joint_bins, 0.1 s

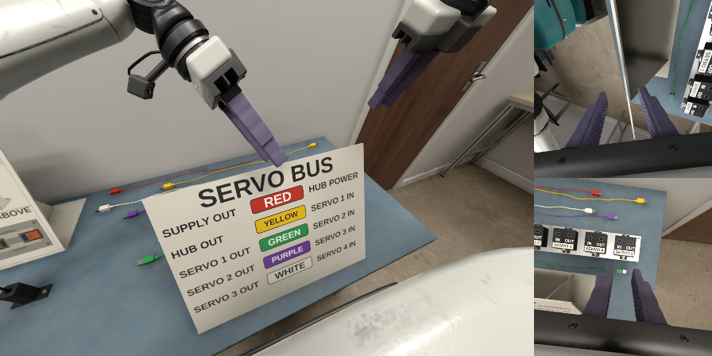R joints 144 72 -112 101 103 -101 28, 437 -411 1165, 29 0 -96, 0 -100 0, 28. L joints 103 8 -82 72 136 -85 -12, 374 -120 1137, -43 -48 -76, 87 1 -50, 50. Torso joints 362. Base. Head -20 46. Camera 146 -28 1332, 65 -24 -72, -34 -94 0

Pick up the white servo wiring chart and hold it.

128 128 128 128 128 128 128 56 124 132 125 139 125 136 130 99 128 128 128 128 128 128
